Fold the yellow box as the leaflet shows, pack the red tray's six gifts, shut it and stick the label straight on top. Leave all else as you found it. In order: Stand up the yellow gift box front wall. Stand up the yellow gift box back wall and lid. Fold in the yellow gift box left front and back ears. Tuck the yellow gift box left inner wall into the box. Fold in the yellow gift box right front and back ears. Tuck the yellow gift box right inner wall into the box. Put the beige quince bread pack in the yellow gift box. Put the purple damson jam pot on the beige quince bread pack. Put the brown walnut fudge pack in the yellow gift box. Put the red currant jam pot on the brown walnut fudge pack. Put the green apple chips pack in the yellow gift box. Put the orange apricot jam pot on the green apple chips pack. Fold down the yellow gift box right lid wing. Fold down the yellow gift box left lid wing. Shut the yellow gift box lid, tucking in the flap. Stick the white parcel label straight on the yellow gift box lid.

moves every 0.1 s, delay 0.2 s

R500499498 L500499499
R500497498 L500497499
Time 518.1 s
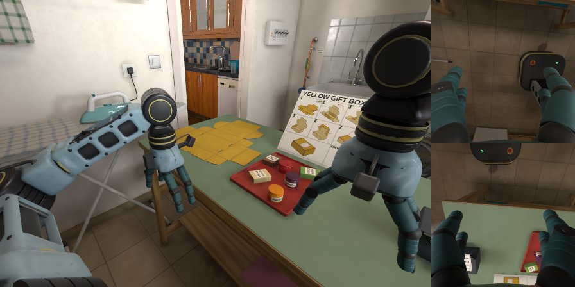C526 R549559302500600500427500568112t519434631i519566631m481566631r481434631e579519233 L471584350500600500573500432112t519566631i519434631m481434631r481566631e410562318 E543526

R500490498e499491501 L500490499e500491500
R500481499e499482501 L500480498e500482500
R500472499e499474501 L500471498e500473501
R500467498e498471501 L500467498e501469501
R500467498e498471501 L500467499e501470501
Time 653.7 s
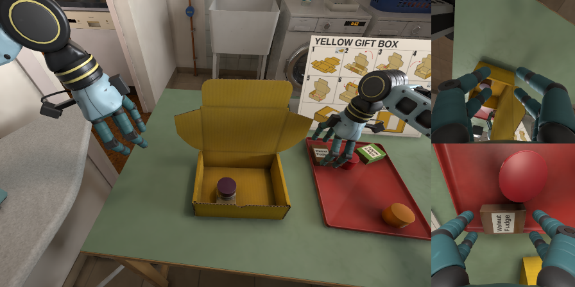C547 R582614348484599502490500400082t518451631i519549631m481549631r481451631e613561273 L457574322526597499471508595035t519526631i519475631m481475631r481525631e386536274 E502547

R500503499i500495500m500495500
Rt500503500i500496500m500496500r500504500
Rt500504500m500501500r500499500
Ri500501500m500501500
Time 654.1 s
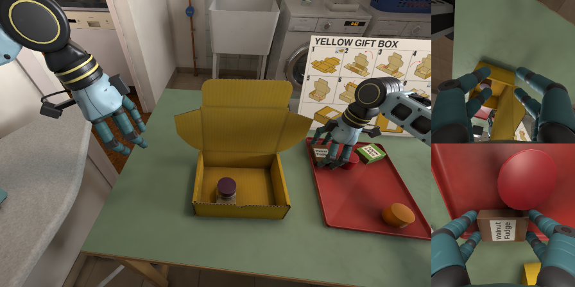C547 R583618347484599502490500400070t518456632i519542631m481543631r481458631e613562273 L457574322526597499471508595035t519526631i519475631m481475631r481525631e386536274 E502547

R500499499t500501500i500497500m500496500r500503500
R500494499t500505499i500489499m500489499r500511499
R500487499t500509499i500482498m500482498r500517498
R499476499t500511499i500481498m500482498r500518498
R499466499i500482498
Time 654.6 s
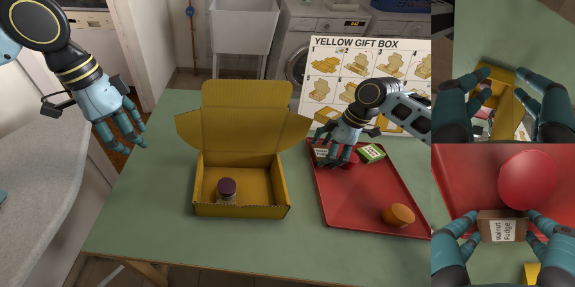C547 R583617347484599502490500400066t518458631i519540631m481541631r481459631e613562273 L457574322526597499471508595035t519526631i519475631m481475631r481525631e386536274 E502547

R500460499
R500460499i500483498
R500470499t500509499m500484498r500516498
hold
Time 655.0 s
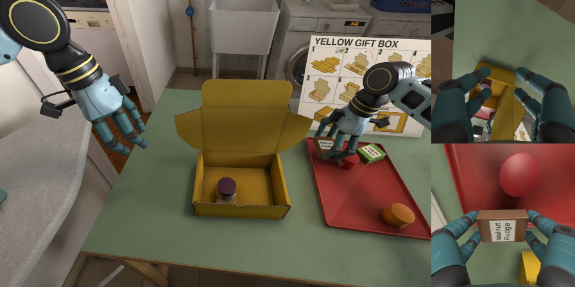C547 R583607347484599502490501400065t518459631i519540631m481540631r481459631e613560273 L457574322526597499471508595035t519526631i519475631m481475631r481525631e386536274 E502547

hold
Rt500509500i500485499m500485499r500515499
Rt500508500m500486499
Ri500486499r500514499
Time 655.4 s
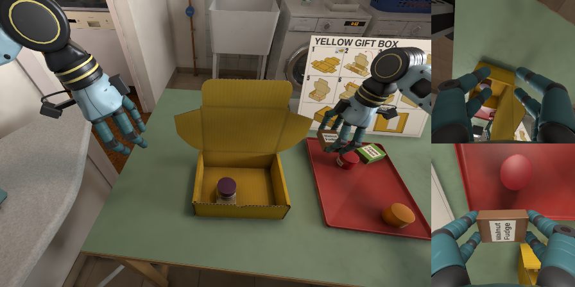C547 R583602347484599502490500400065t518459631i519540631m481540631r481459631e613558273 L457574322526597499471508595035t519526631i519475631m481475631r481525631e386536274 E502547

hold
Ri500485499r500515499
R499499499
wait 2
R494496486500510500500e508497489
R490494473500521500500e515496479
R487491462500530500500e520496470
R486491458499534500500e519496469
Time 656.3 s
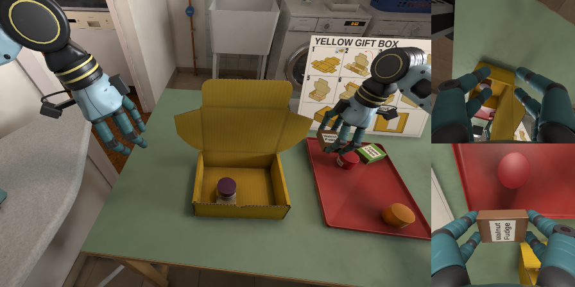C547 R582601346484599503486500401065t518459631i519540631m481540631r481459631e613558273 L457574322526597499471508595035t519526631i519475631m481475631r481525631e386536274 E502547

R485491458499535501500
R484491459499535501500
R481492461499535501500
R476492464499535501500
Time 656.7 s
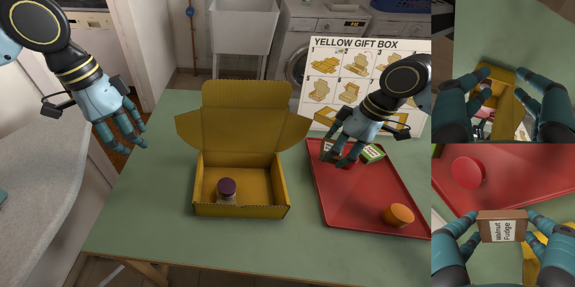C547 R577599334486599509451501413065t518459631i519540631m481540631r481459631e620556263 L457574322526597499471508595035t519526631i519475631m481475631r481525631e385536274 E502547

R466493469499535501500
R456493475499535501500
R441495486499533501500
R429497497499531500500e471499553
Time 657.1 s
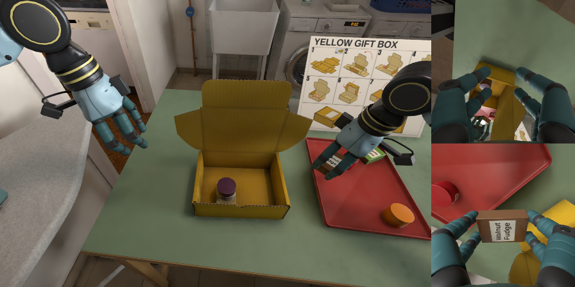C547 R569597323490599513422500438065t518459631i519540631m481540631r481459631e622555257 L457574322526597499471508595035t519526631i519475631m481475631r481525631e386536274 E502547

R419499506499528500500
R415499511499526500500
R414499514500525501500
R414500514501524501500
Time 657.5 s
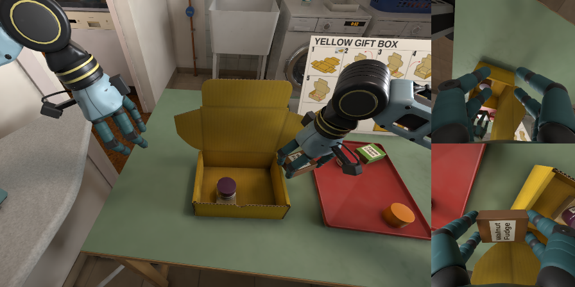C547 R547596322495599515405500468065t518459631i519540631m481540631r481459631e615555271 L457574322526597499471508595035t519526631i519475631m481475631r481525631e386536274 E502547

R417503514501523501500
R423508513501521501500e429498538
R444522509501515501500
R467536505
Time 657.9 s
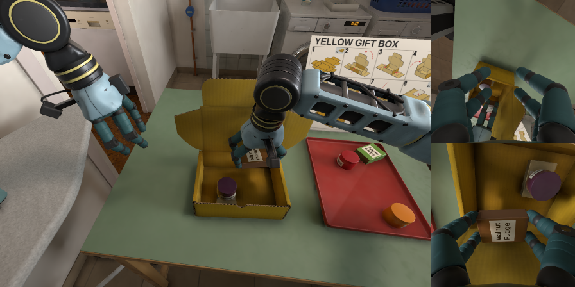C547 R520596327499599515400500494065t518459631i519540631m481540631r481459631e594555291 L458574322526597499471508595035t519526631i519475631m481475631r481525631e386536274 E502547

R486546501
R497547500501501501500
R501541500
R501533500t500507500i500488499m500489499r500512499
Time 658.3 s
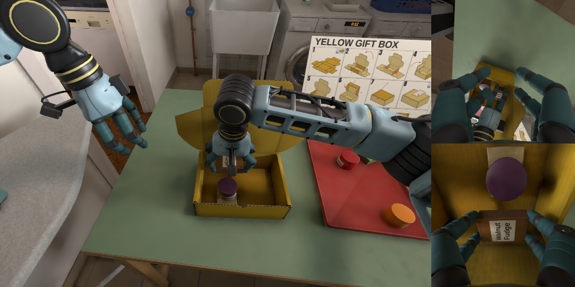C547 R509607329501599515400500504065t518459631i519540631m481540631r481459631e581558297 L458574322526597499471508595035t519526631i519475631m481475631r481525631e386536274 E502547

R501521499t500502500i500496500m500496500r500504500
R501511499t500499500i500501500m500501500r500499500
Rt500497500i500503500m500503500r500497500
Rt500495500i500505500m500505500r500495500
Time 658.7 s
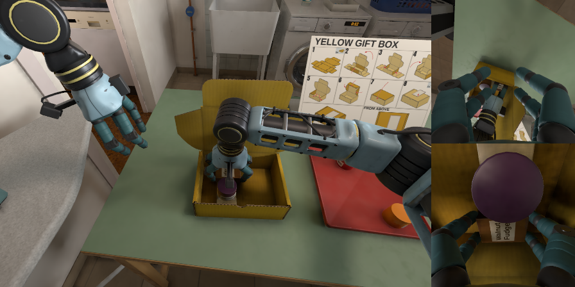C547 R509617330501599516400500505066t518458631i519540631m481541631r481459631e581563296 L458574322526597499471508595035t519526631i519475631m481475631r481525631e386536274 E502547

hold
Rt500498500i500504500
hold
hold
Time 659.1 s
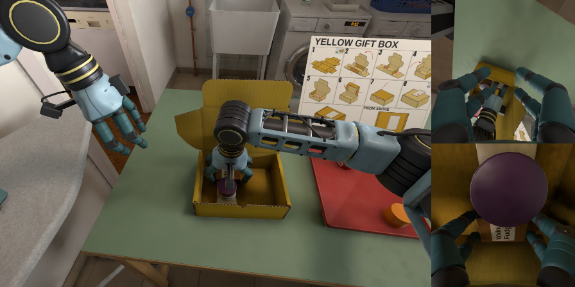C547 R509618330500599516400500504076t518453631i519545631m481546631r481454631e581564296 L458574322526597499471508595035t519526631i519475631m481475631r481525631e386536274 E502547

hold
R501499499
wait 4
R501499499
hold
hold
R502476499
R504453498t500507500i500495500m500494500r500506500
R518438495t500512500i500489500m500489500r500512500e516471497
R535440490t500502500i500499500m500499500r500501500
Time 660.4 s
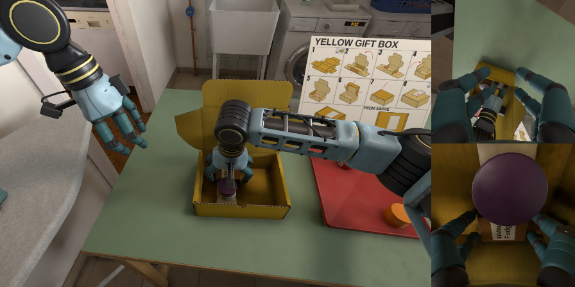C547 R509617330500599516400500504077t518453631i519546631m481546631r481454631e581563296 L458574322526597499471508595035t519526631i519475631m481475631r481525631e386536274 E502547

R558457486t500504500i500493500m500493500r500507500
R576475483t500504500
R588490482i500496500m500495500r500505500
R593496481t500501500m500498500r500502500
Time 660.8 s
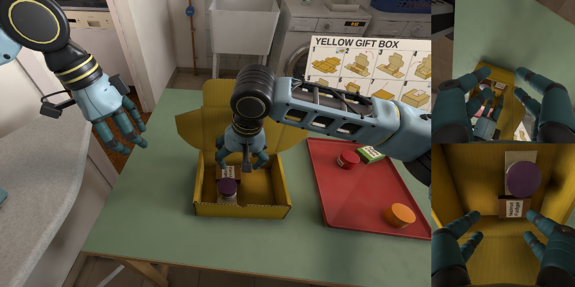C547 R518598328500599516400499504064t518460631i519541631m481540631r481460631e590555293 L458574322526597499471508595035t519526631i519475631m481475631r481525631e386536274 E502547

R594499482t500505500i500491499m500491499r500509499
R594501485t501500500i500499500m500499500r500501500
R593504495t500505499i500494499m500494499r500506499e543497432
R591509508t500499500i500502500m500503500r500497500e530496443
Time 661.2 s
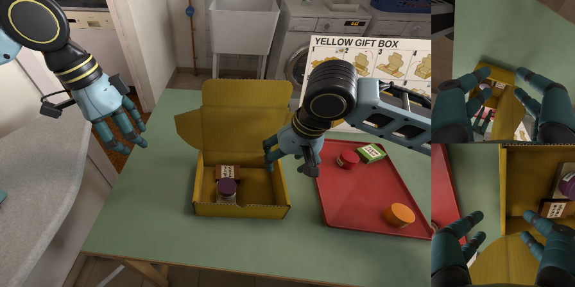C547 R545596322499599517400499504054t518465631i519535631m481534631r481466631e611555276 L457574322526597499471508595035t519526631i519475631m481475631r481525631e386536274 E502547

R586514525
R581520539
R575523550
R569524553
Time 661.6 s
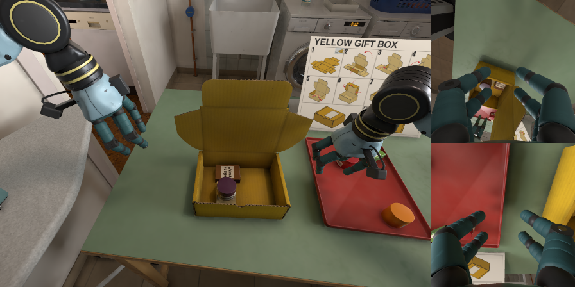C547 R574598324499599516400499504050t518467631i519533631m481533631r481467631e623555257 L457574322526597500471508595035t519526631i519475631m481475631r481525631e386536275 E502547

R549518540
R528511522
hold
hold
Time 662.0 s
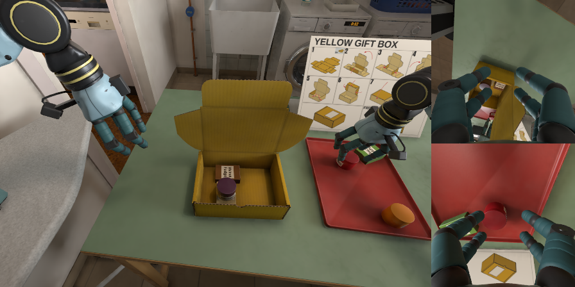C547 R596605339499599515400498504052t518466631i519534631m481534631r481465631e622557259 L457574322526597500471508595035t519526631i519475631m481475631r481525631e385536274 E502547

hold
hold
hold
hold
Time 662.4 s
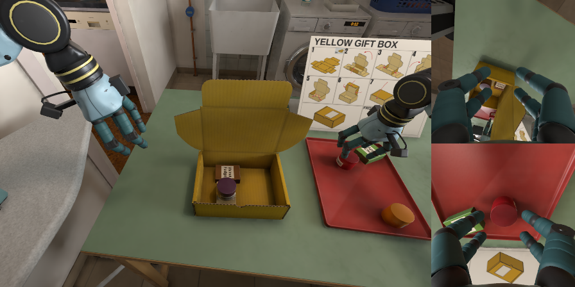C547 R599606341500599516400499504052t518466631i519534631m481534631r481465631e621557260 L457574322526597500471508595035t519526631i519475631m481475631r481525631e386536274 E502547

R498499499
hold
hold
hold
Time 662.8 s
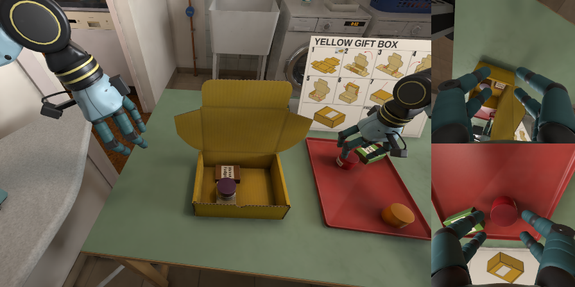C547 R599607341500599516400500504052t518466631i519534631m481534631r481465631e621557259 L457574322526597499471508595035t519526631i519475631m481475631r481525631e386536274 E502547

hold
R500508498
R500516498
R500520497
R499518498t500506500i500494500m500494500r500506500
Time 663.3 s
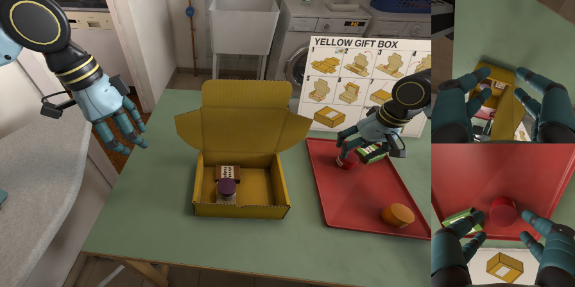C547 R599608341500599516400500504052t518466631i519534631m481534631r481465631e621557260 L457574322526597499471508595035t519526631i519475631m481475631r481525631e386536274 E502547

R499513498t500512500i500488500m500488500r500512500
R499509499i500488500m500488500r500512500
Rt500503499i500495499m500496499r500504499
R500502499t500505499i500492498m500492498r500508498
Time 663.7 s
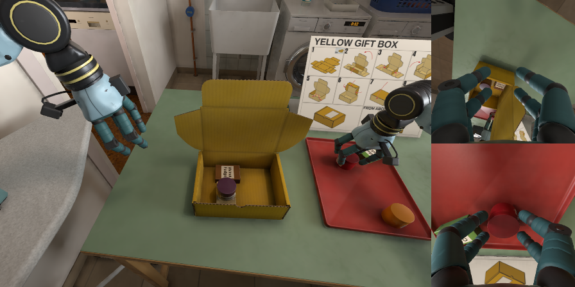C547 R598613341500599516400500504038t518474631i519528631m481528631r481472631e621559259 L457574322526597499471508595035t519526631i519475631m481475631r481525631e386536274 E502547

Rt500507498i500488497m500489497r500511497
Ri500490498m500491498r500509498
Ri500490497m500491498r500509498
R500500499t500507498i500488496m500489497r500510497
R500495499t500508498i500486496m500488497r500512497
R500488499m500487496r500513496
R500476499t500507498i500488497m500490497r500510497
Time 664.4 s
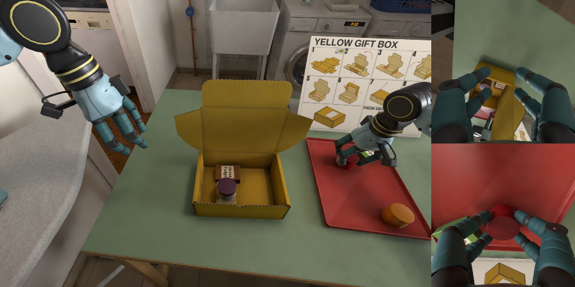C547 R598614341500599516400500504031t519477630i519524630m481523630r481477630e621559259 L458574322526597499471508595035t519526631i519475631m481475631r481525631e386536274 E502547

R500465499t500505499i500491498m500493498r500508498
R500459499
R499460499t500506499i500489497m500491498r500509498
R499471500t500508498i500487496m500489497r500511497
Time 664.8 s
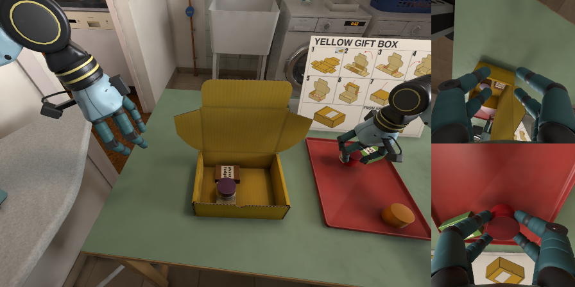C547 R599608341500599516400500504031t519477630i519524631m481523630r481477630e621558259 L457574322526597499471508595035t519526631i519475631m481475631r481525631e385536274 E502547

R499483500t500509497i500485495m500487496r500513496
hold
R500497499i500486496
hold
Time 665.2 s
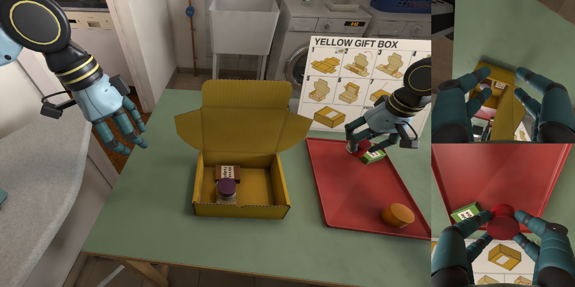C547 R599598341500599516400500504030t519477630i519524630m481523630r481477630e621556260 L457574322526597499471508595035t519526631i519475631m481475631r481525631e386536274 E502547

hold
hold
R477494479e504495492
R455489460
R435484446
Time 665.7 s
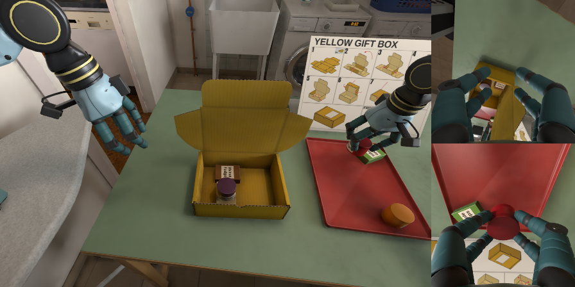C547 R599598341500599516400500504030t519477630i519524630m481523630r481477630e621556260 L457574322526597499471508595035t519526631i519475631m481475631r481525631e385536274 E502547

R426484444
R419486455
R415490469e483498537
R411494486e471498555
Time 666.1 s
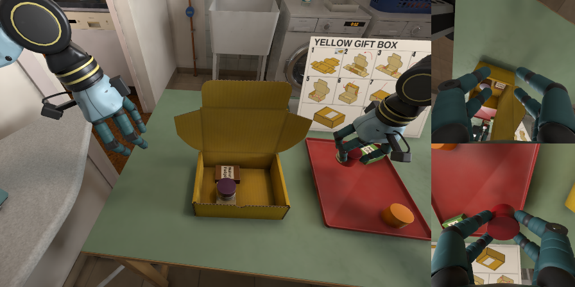C547 R582594328501599517400500505030t519477630i519524630m481523630r481477630e623555256 L457574322526597499471508595035t519526631i519475631m481475631r481525631e385536274 E502547

R410497500e459498565
R409499509e448499568
R409499513e439497563
R409499515e432495558
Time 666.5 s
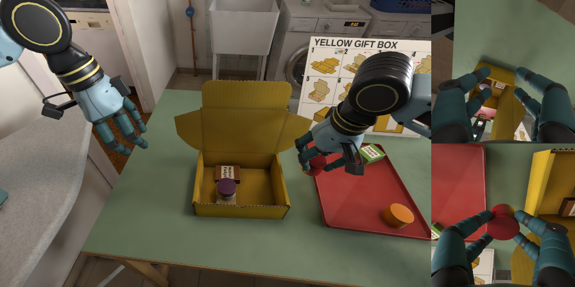C547 R555592322501599516400500505030t519477630i519524630m481523630r481477630e616554270 L457574322526597499471508595035t519526631i519475631m481475631r481525631e386536274 E502547

R411501514
R420508513
R433518510
R455530506
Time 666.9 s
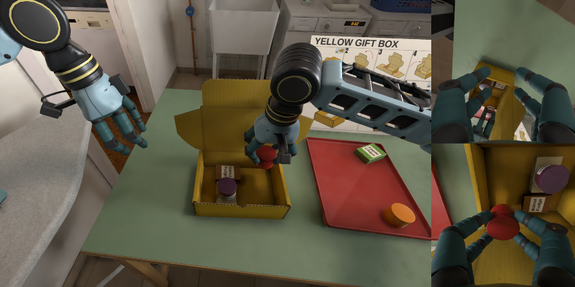C547 R527591327501599515400501505030t519477630i519524630m481523630r481477630e595552290 L458574322526597499471508595035t519526631i519475631m481475631r481525631e386536274 E502547

R476538503
R491538500
R498533499t499506498i501489497m501491497r501510497
R500522499t500502499i500496499m500497499r500503499
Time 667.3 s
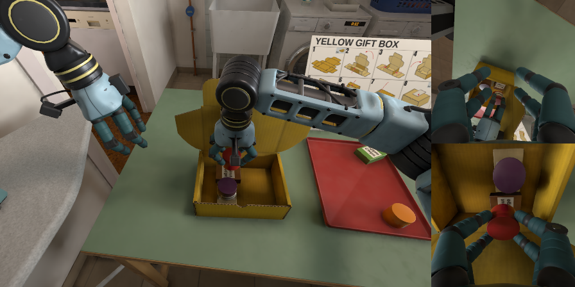C547 R510599330501599515400501505030t519477630i519524630m481523630r481477630e581555297 L458574322526597499471508595035t519526631i519475631m481475631r481525631e386536274 E502547

Rt500499500i500501500m500501500r500499500
Rt500497500i500503500m500503500r500497500
Rt500497500i500503500m500503500r500497500
hold
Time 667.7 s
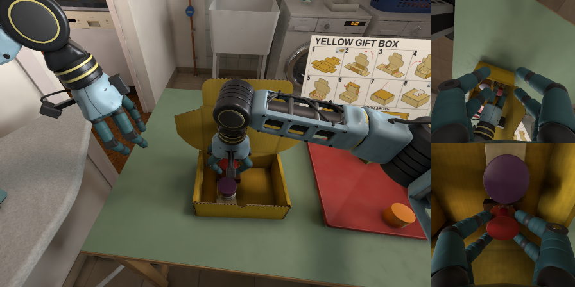C547 R509608330501599516400500504032t519476630i519525631m481524630r481476630e581559297 L458574322526597499471508595035t519526631i519475631m481475631r481525631e386536274 E502547

hold
Rt500499500i500501500m500502500r500498500
Rt500498501i500502501
Rm500502501r500498501
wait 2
Rm500501500r500499500
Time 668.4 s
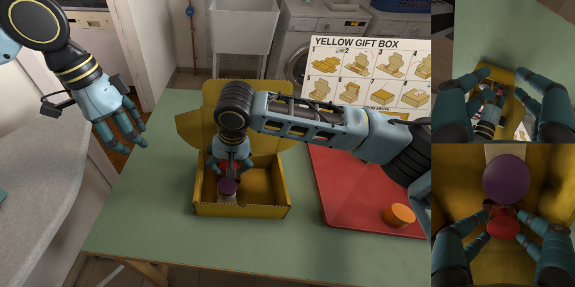C547 R509608330500599516400500504042t519471631i519529631m481529631r481471631e581559297 L458574322526597499471508595035t519526631i519475631m481475631r481525631e386536274 E502547

hold
R502499498
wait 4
R510478496500501500500t500489500i500511499m500511500r500489500
R522460493500503500500e517480495
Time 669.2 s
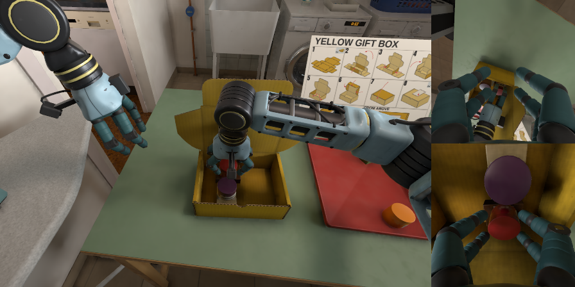C547 R509608330500599516400500504042t519471631i519529632m481530631r481471631e581559296 L458574322526597499471508595035t519526631i519475631m481475631r481525631e386536274 E502547

R545458488500509500500m500509500r500491500
R566471485500516500500i500504500
R581485483499522500500
R588494483499524500500
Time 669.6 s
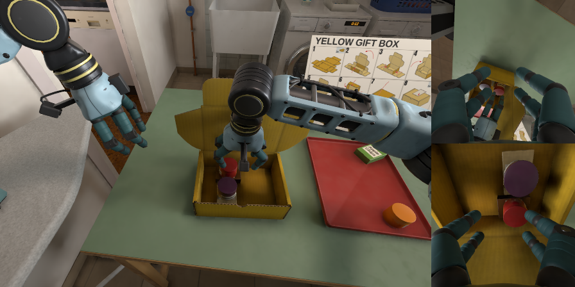C547 R517598328501599516400499510062t519461631i519539631m481539631r481461631e586555295 L458573322526597499471508595035t519526631i519475631m481475631r481525631e386536274 E502547

R590497482499525500500
R590499483499526499500e557497441
R591500487499527499500
R591502495499527499500
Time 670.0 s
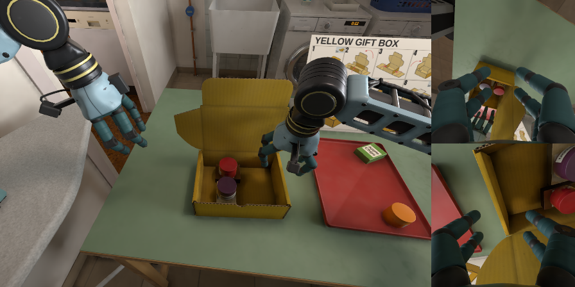C547 R544595323504599516406498535064t519460631i519540631m481540631r481460631e606554281 L457573322526597499471508595035t519526631i519475631m481475631r481525631e386536274 E502547

R589506507499527499500
R587509520499527499500
R583512533499527499500
R580514541500527499500
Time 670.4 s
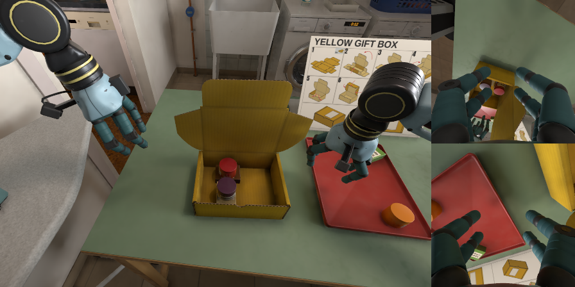C547 R573597322508599513420499560064t519460631i519540631m481540631r481460631e620554262 L457574322526597500471508595035t519526631i519475631m481475631r481525631e386536274 E502547

R577516546500527499500
R576516548500527499500
R576516549501527498500
R572515546501525498500e482501532
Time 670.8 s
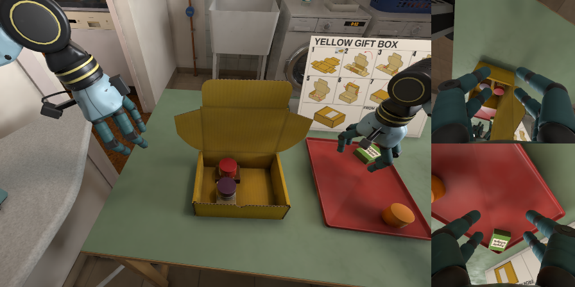C547 R598602335511599508441499581064t519460631i519540631m481540631r481460631e622556259 L457574322526597500471508595035t519526631i519475631m481475631r481525631e386536274 E502547

R552511532501518498500
R530505518
R512501506
hold
